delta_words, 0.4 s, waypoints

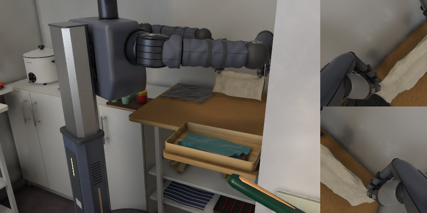R 461 412 1389, 6 100 6, 31 -8 95, 0, tips 14 41 124, 21 52 126, 4 52 126, -13 47 121, -28 49 109. L 290 411 1481, 9 100 4, -66 8 -74, 0, tips 13 -39 125, 21 -52 126, 4 -51 125, -12 -47 122, -27 -49 110. Base. Camera 1421, -1 37 93, 100 3 0

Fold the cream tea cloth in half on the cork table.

R left 29 up 2 near 29 tipaway 2 tipright 1t503518493i499487495m500494497r500500500l500500500 L left 29 up 2 near 28 tipaway 1 tipright 1 open 1t503480493i499510496m500505497r500500500l500500500 B500500500
